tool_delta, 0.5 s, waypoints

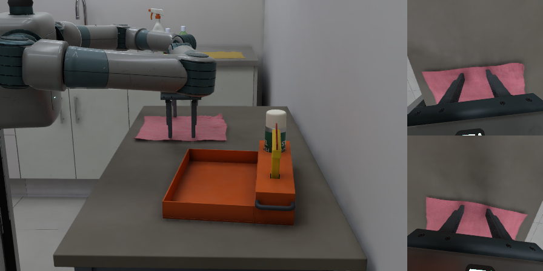R -73 482 1577, 0 100 -1, -100 0 1, 64. L -72 481 1835, 0 100 0, 100 0 -1, 64. Base. Camera 504, 0 30 96, 100 0 0

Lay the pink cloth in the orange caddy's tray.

R501500510500499500500 L499499509500500500500 B500500500
